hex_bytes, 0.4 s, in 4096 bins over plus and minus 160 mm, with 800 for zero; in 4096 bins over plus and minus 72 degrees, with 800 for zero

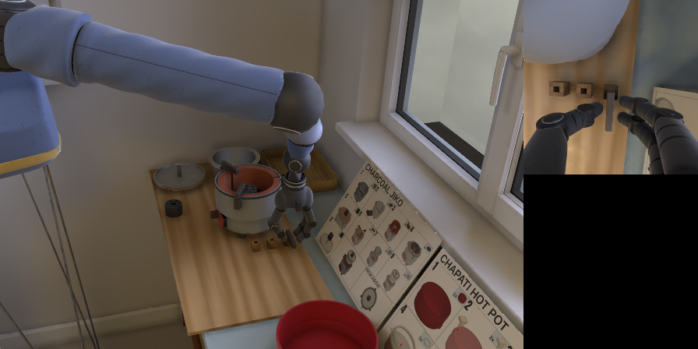R 96 1022 1427, -2 100 6, 96 0 28, 24, tips 0 -24 177, 15 22 178, -15 22 178. Camera 1847, 0 50 87, 100 -1 0

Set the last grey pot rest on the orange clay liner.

7FF800800800800800E9A80084D7FF8007D780D8007C0801
